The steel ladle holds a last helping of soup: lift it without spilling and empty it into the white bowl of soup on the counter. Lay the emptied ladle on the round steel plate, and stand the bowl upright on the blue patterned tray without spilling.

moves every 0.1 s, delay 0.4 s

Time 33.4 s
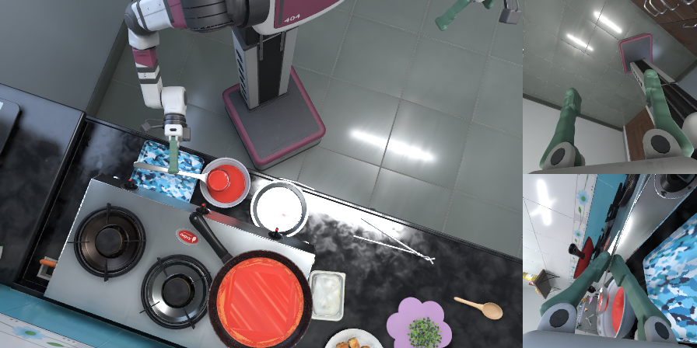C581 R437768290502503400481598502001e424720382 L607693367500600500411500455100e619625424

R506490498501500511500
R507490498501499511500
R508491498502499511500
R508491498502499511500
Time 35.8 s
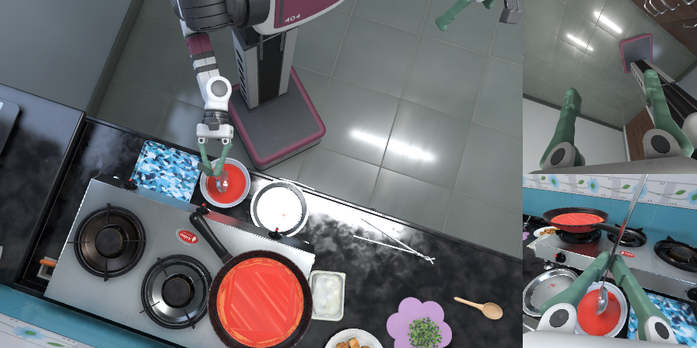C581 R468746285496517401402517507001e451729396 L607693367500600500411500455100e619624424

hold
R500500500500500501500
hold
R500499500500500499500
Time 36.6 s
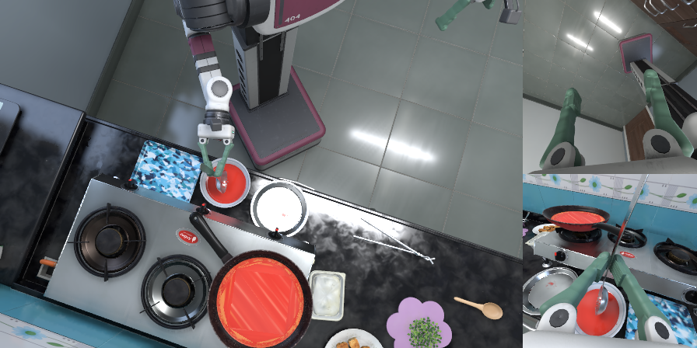C581 R468746285496517402401514507001e452729396 L607693367500600500411500455100e619625424

R501497494497501482500
R502499494497501482500
R504501494497501482500
R506505493497502483500
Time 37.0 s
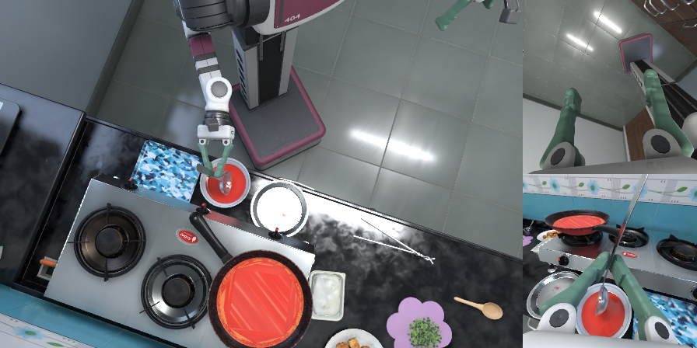C581 R468745284496516401404525508001e452730395 L607693367500600500411500455100e619625424

R508511492498504484500
R512515490498506484500
R515520490498508485500
R517523491498508486500
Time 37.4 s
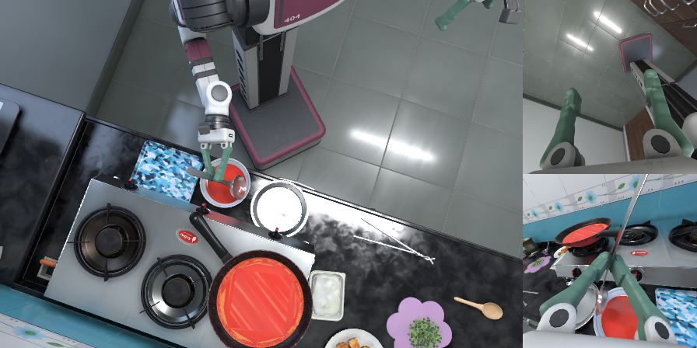C581 R469745281499513401414551508001e449731392 L607693367500600500411500455100e619625424

R518523492498507486500
R519522493497505487500
R520520495496504489500
R520519498496502491500
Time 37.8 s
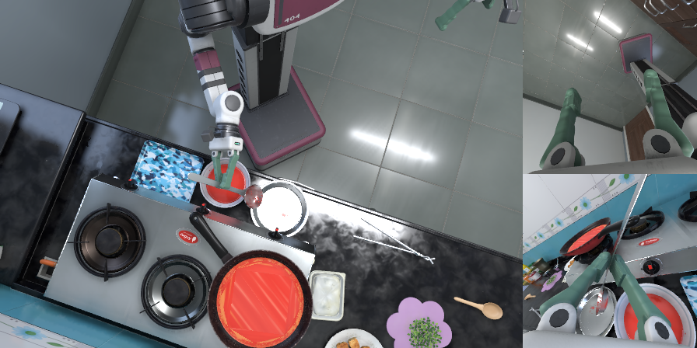C581 R475752277491510401432572513001e459737385 L607693367500600500411500455100e619625424

R521519499495501493500
R521519499494501493500
R521518499495502493500
R519517499496501494500
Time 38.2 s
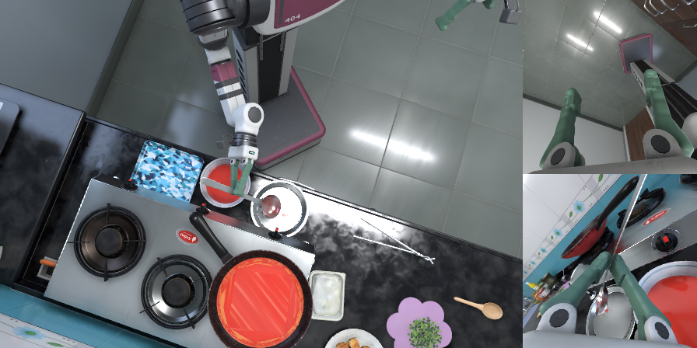C581 R483761274485507401445582514001e466740380 L607693367500600500411500455100e619625424

R514515499497501496500
R508513499498501497500
R503511499499500498500
R500509498
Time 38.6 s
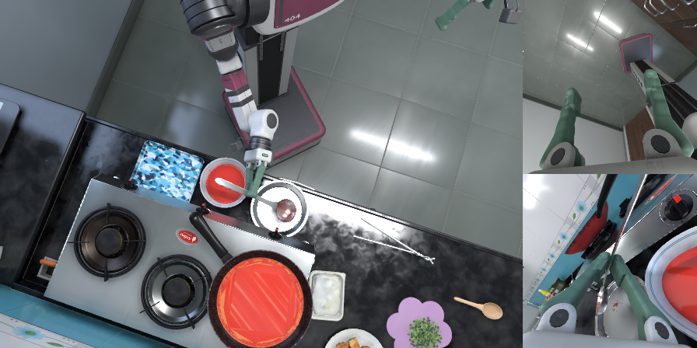C581 R492769274482500402455589508001e473742373 L607693367500600500411500455100e619624424

R499508498
R499507499
R500505499
R500503500
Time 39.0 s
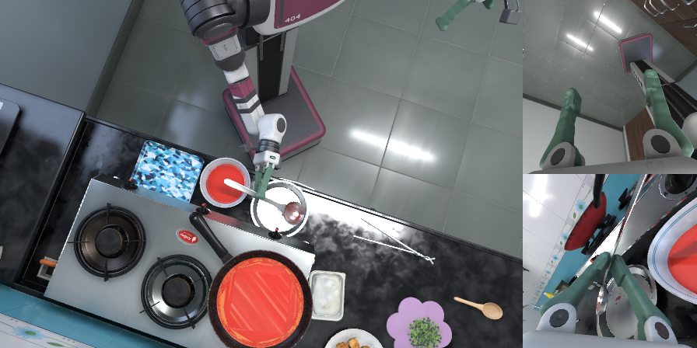C581 R497775274481497402459591505001e476743367 L607693367500600500411500455100e619625424

hold
hold
hold
hold
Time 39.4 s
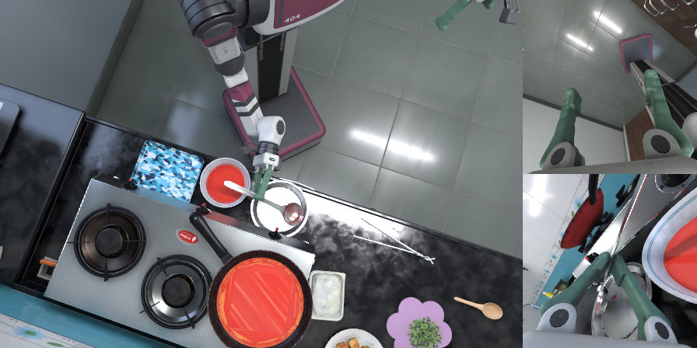C581 R496778273482497402459591505001e476743364 L607693367500600500411500455100e619625424

hold
hold
hold
hold
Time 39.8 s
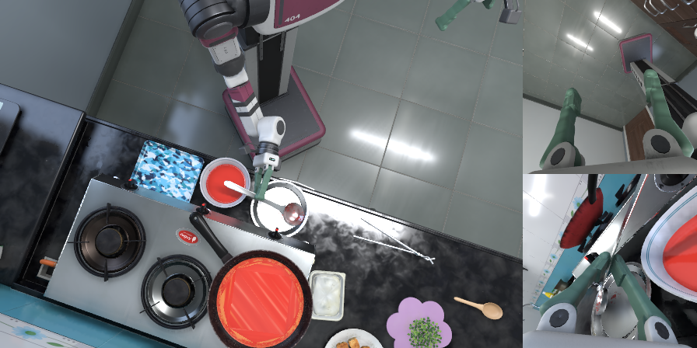C581 R496778273482497402459591505001e476743364 L607693367500600500411500455100e619625424

hold
hold
hold
hold
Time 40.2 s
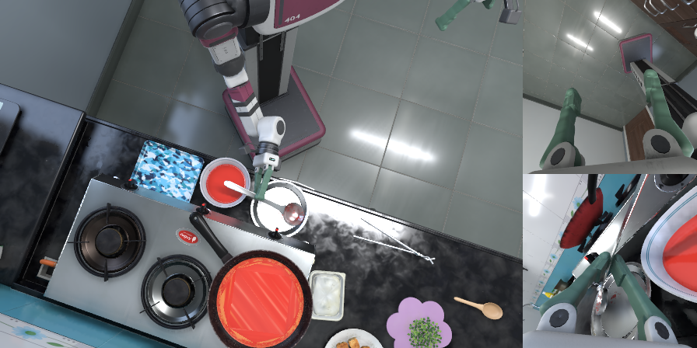C581 R496778273482497402459591505001e476743364 L607693367500600500411500455100e619625424

hold
hold
hold
hold
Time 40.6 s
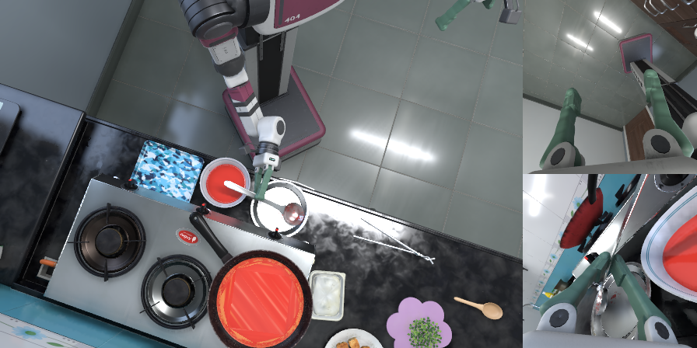C581 R496778273482497402459591505001e476743364 L607693367500600500411500455100e619625424

R500500500500500500510
R500500500500500500508
hold
hold
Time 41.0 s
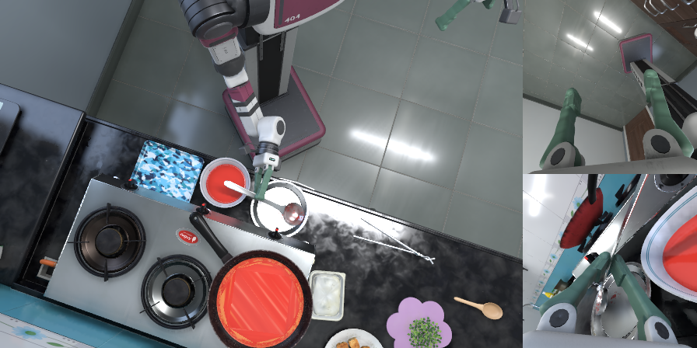C581 R496778273482497402459591505001e476743364 L607693367500600500411500455100e619625424

hold
hold
hold
R502500502
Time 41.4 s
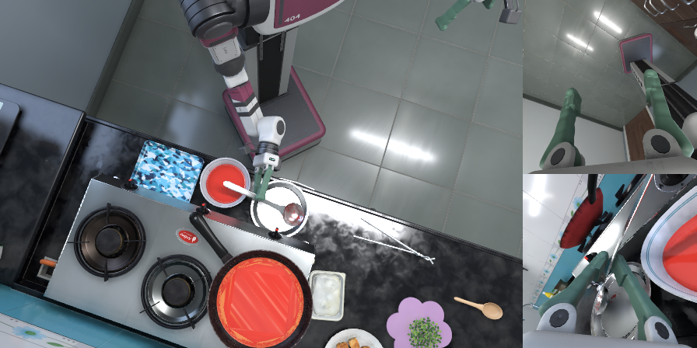C581 R496778273482497402459591505014e476743364 L607693367500600500411500455100e619625424

R504501505500499500500
R506502510500498499500
R507502513499497498500
R506503515499496496500
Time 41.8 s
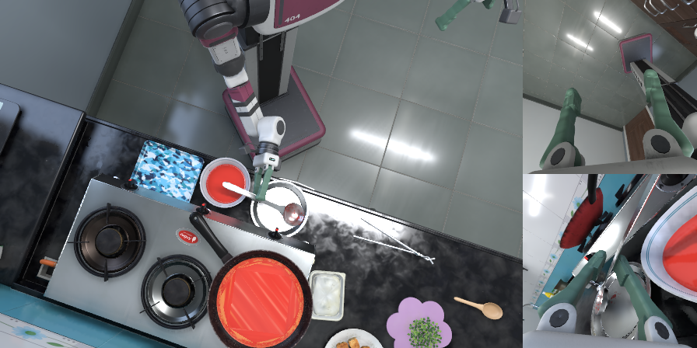C581 R496778273482497402459591505014e476743364 L607693367500600500411500455100e619625424

R505505515499496493500
R505507515499496491500
R505508514499497491500
R505509513499497491500
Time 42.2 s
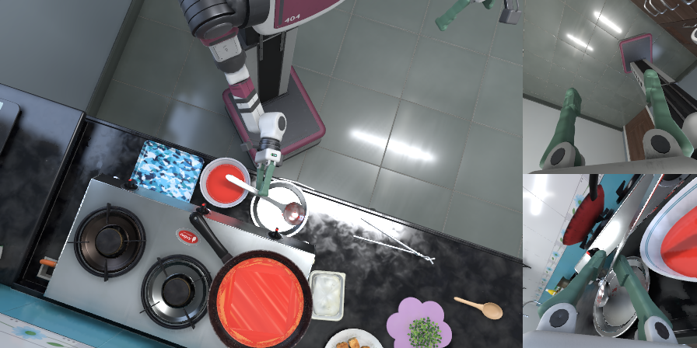C581 R499779277484497401461592504014e477743367 L607693367500600500411500455100e619625424

R505510512499497491500
R506510512499497491500
R507510511499497492500
R507511511499497492500
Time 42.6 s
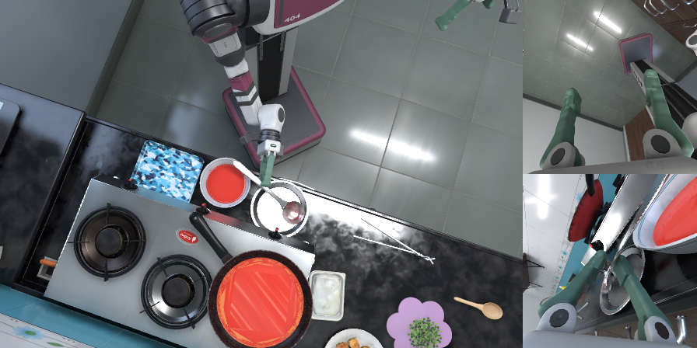C581 R501782284489498401472596501014e477742371 L607693367500600500411500455100e619624424

R507511510500497493500
R508511509500497494500
R509511508500497494500
R507511507500498496500
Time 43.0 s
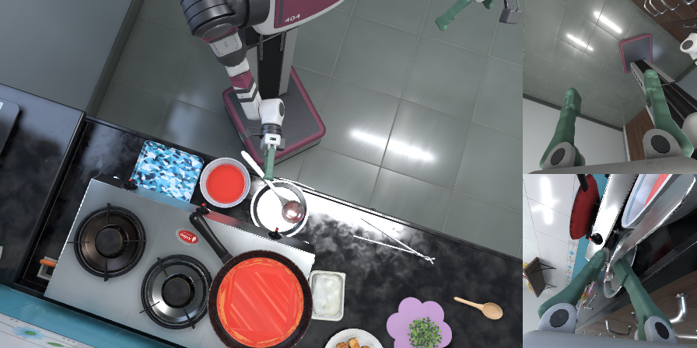C581 R504787290494497400486599498014e478742369 L607693367500600500411500455100e619625424

R506510506500499498500
R504508504500499499500
R501505502
R500502501
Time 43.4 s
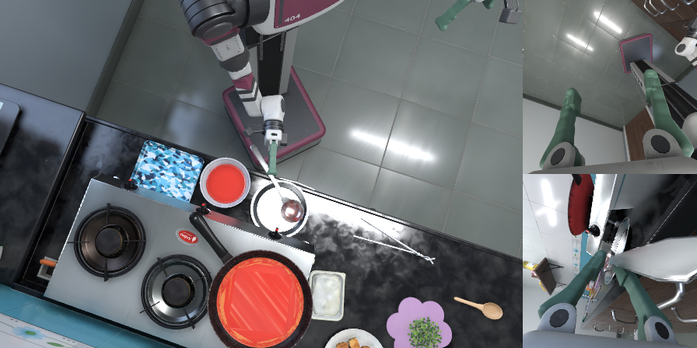C581 R507791294498497400495600497014e479743366 L607693367500600500411500455100e619625424

hold
hold
hold
R497501501500500498500
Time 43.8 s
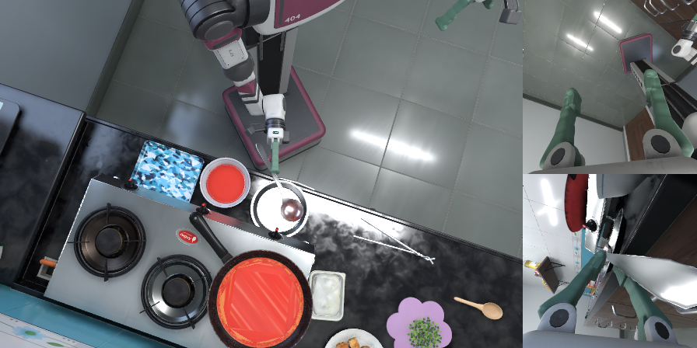C581 R509795295499497400498600497014e482743360 L607693367500600500411500455100e619625424

R494502502500500497503
R491503504500501496500
R488503506500501494505
R487503507500501493500
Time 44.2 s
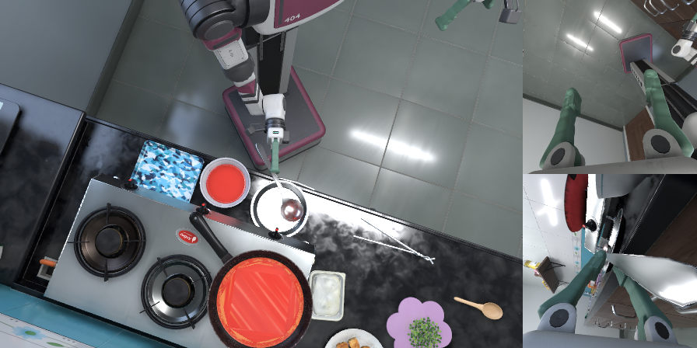C581 R509795296499497400497600497014e482743360 L607693367500600500411500455100e619625424

R487503507500501493503
R486503506501501493500
R485503506501501494500
R483503507502501497500
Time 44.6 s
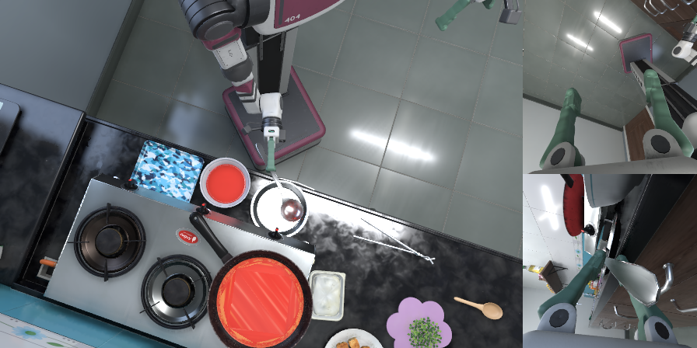C581 R505796297498497400504600497018e481743361 L607693367500600500411500455100e619625424

R480503508503502501500
R477503509504502504500
R474502509505502507503
R472502511507502509500
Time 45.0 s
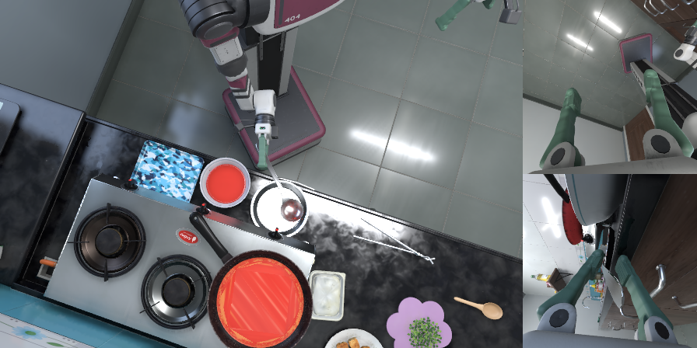C581 R498798300496499400515599499021e476743366 L607693367500600500411500455100e619625424

R470502513508503510500
R468503514509504510500
R467503515511505511500
R467501516511505512500
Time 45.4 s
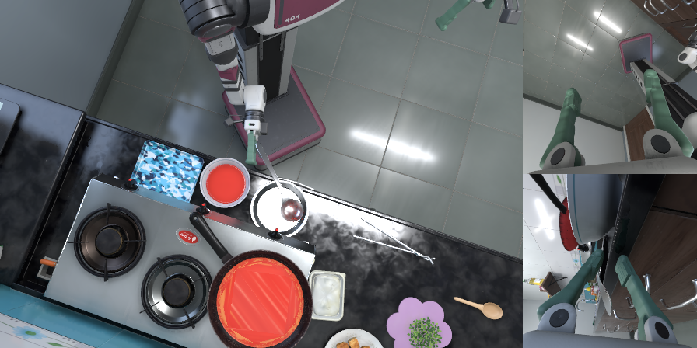C581 R489799304494505400509600504021e470742373 L607693367500600500411500455100e619624424

R467498516511505512500
R467495515511505511500
R468491513511504511500
R470486510510503510500
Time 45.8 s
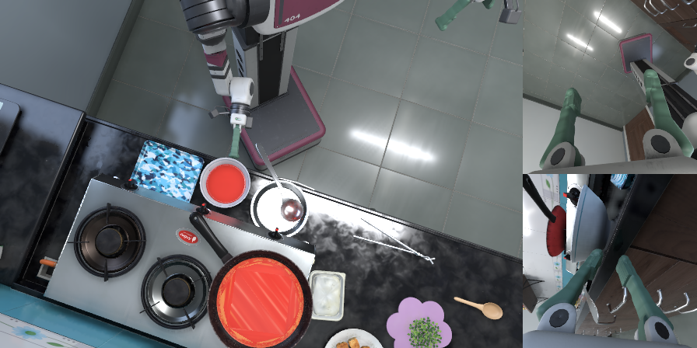C581 R473800310485519403492598520024e462736388 L607693367500600500411500455100e619624424

R472482506509502509500
R475478500507502508500
R478475494505502506500
R481474489502503505500
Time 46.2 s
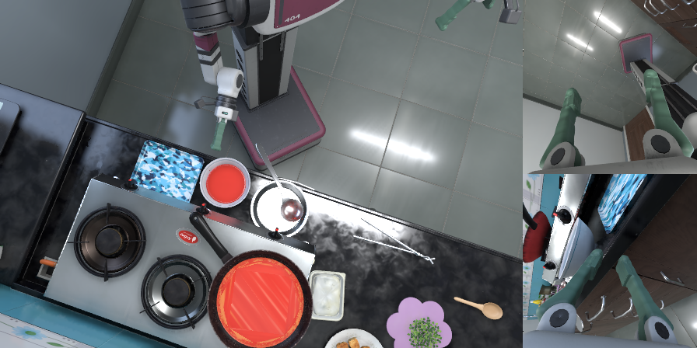C581 R459797316475532409477590537024e456729398 L607693367500600500411500455100e619624424

R483473484501503504500
R485473481500503502500
R486474479499504501500
R485475477498506499500
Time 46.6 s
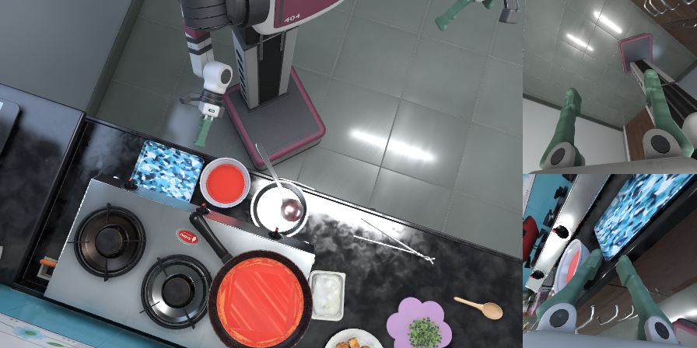C581 R448787315469538413469583547024e452723404 L607693367500600500411500455100e619625424

R485477476499507498500
R486483477503507496500
R488490480506506493500
R496499486510503491500
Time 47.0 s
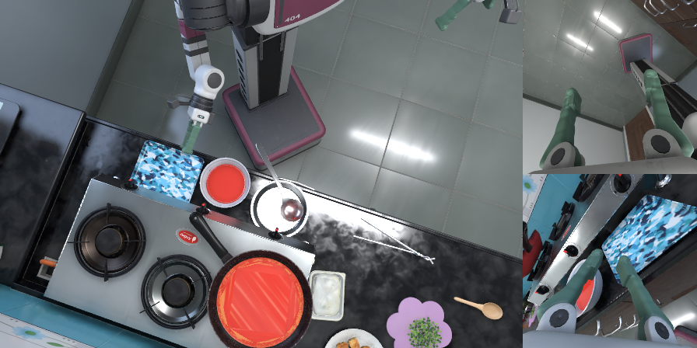C581 R441775307464537415470582549024e448723402 L607693367500600500411500455100e619625424

R503507492512499490500
R511512498513495490500
R516513503513492490500
R521513507511490490500
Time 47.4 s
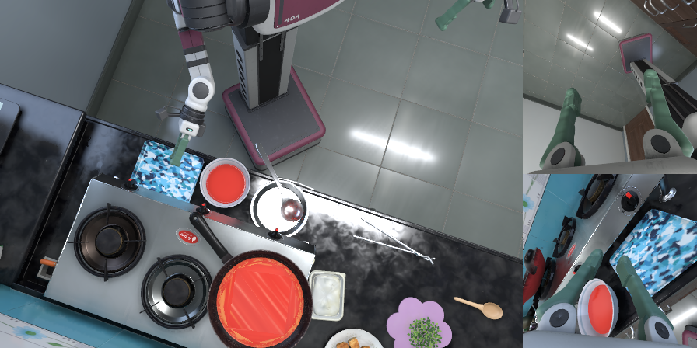C581 R436769297461546420481581556024e447727397 L607693367500600500411500455100e619625424

R524511508509488491500
R527508509508486491500
R530505510507485490500
R531501511505484490500
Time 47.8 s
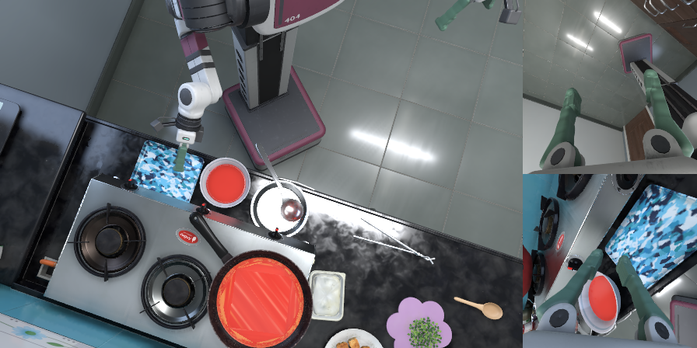C581 R440773297474564427487572568024e448728396 L607693367500600500411500455100e619625424

R531499511503484491500
R528500508502486492500
R522503505501489493500
R513505502501493496500
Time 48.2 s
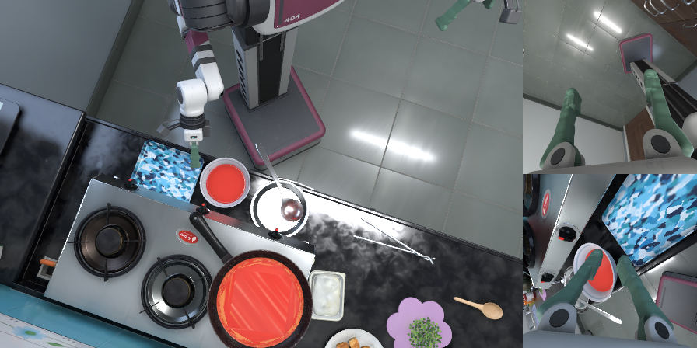C581 R452776301498574433482566573024e449727398 L607693367500600500411500455100e619624424

R505506499
hold
hold
hold
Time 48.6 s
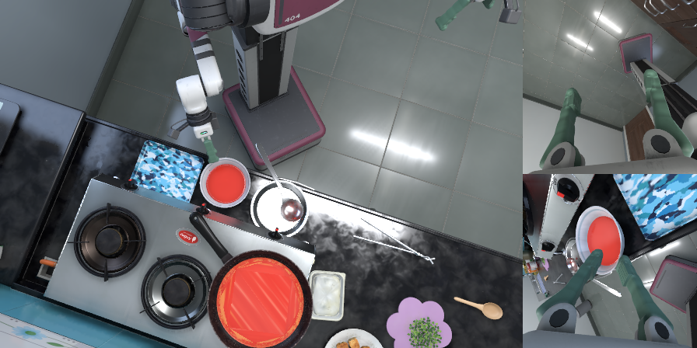C581 R464777304520575437475566571024e449726399 L607693367500600500411500455100e619624424

R500502500
R500504499
R500507498
R500509498
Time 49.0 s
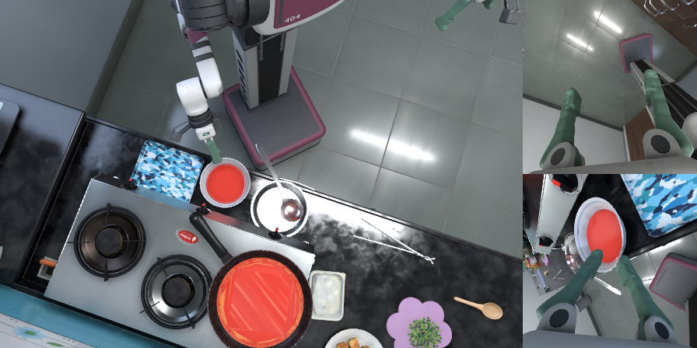C581 R465778304523575438474566570024e449726399 L607693367500600500411500455100e619625424

R500510498
R501511498
R501511498
R501511498500500500497
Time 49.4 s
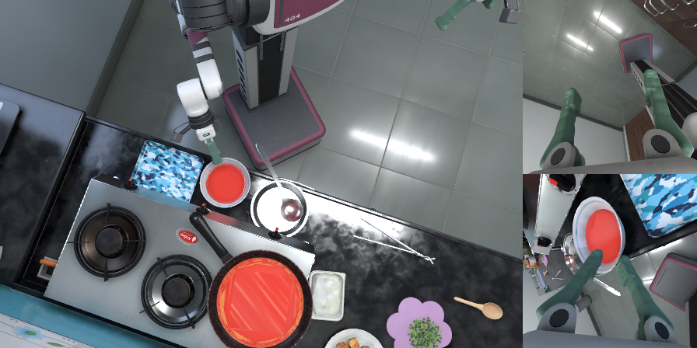C581 R465780304523575438474566570024e449727398 L607693367500600500411500455100e619625424

R500511498
R500510498
R500507498
R500505499
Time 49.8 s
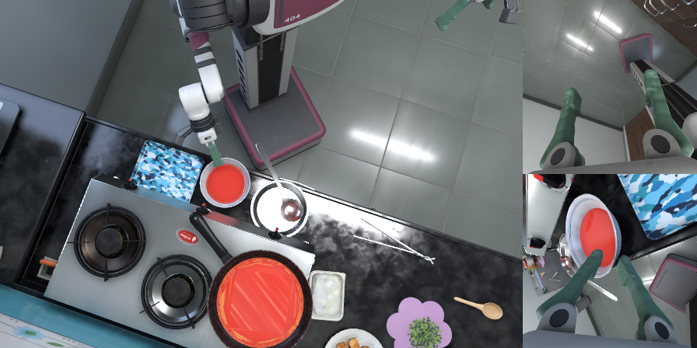C581 R466785303523575438474566570024e450728396 L607693367500600500411500455100e619625424

hold
hold
R500500500500500500479
hold
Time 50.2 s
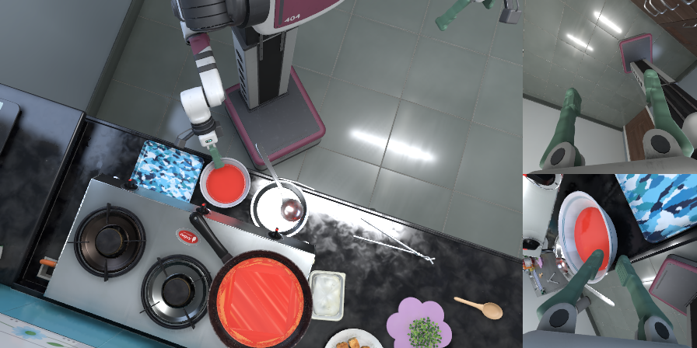C581 R466789302523575438474566570021e451730395 L607693367500600500411500455100e619625424

R500500500
hold
R500500501
hold
